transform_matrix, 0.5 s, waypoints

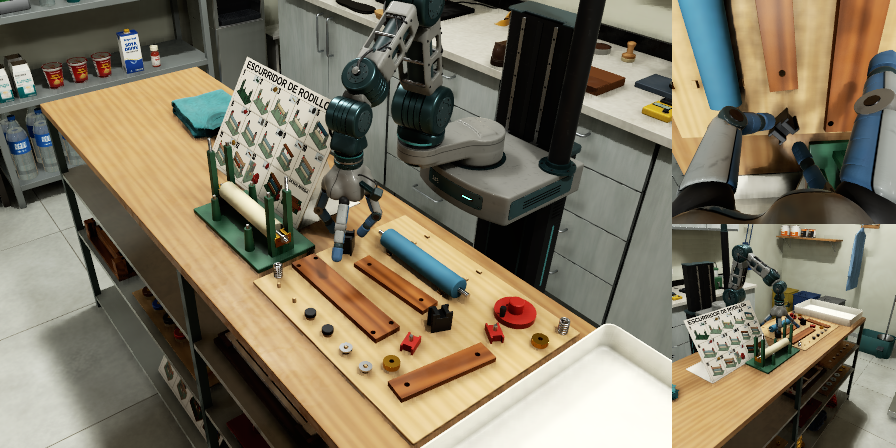R 507 60 70, 0 0 -100, 68 -73 0, 40, tips 0 -29 157, 124 0 138, 0 29 157, -124 0 138. Base. Camera 1209 986 875, -48 -67 -56, -81 59 0
matrix: 0.732 0.682 0.003 0.507 0.682 -0.732 0.001 0.060 0.003 0.002 -1.000 0.070; gripper: 0.040; thumb: 0.000 -0.029 0.157; index: 0.124 0.000 0.138; middle: 0.000 0.029 0.157; ring: -0.124 0.000 0.138
base: 0.000 0.000 0.000

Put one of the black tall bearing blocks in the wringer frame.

matrix: 0.725 0.689 0.000 0.507 0.689 -0.725 -0.005 0.060 -0.004 0.004 -1.000 0.056
base: 0.000 0.000 -0.001
